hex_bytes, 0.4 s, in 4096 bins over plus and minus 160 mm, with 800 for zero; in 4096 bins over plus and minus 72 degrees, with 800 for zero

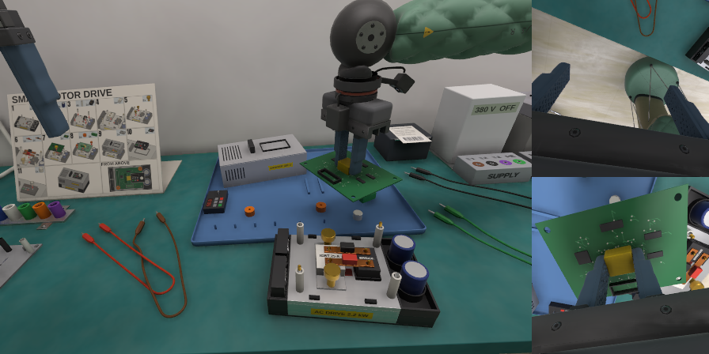R 134 243 421, 0 100 1, 47 1 -88, 28. L -255 68 215, 0 100 0, 99 0 16, 110. Camera 1251, -4 53 85, 100 7 0

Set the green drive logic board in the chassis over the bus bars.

4D4B2384A7FE7FE419FF98007FA802800800800000
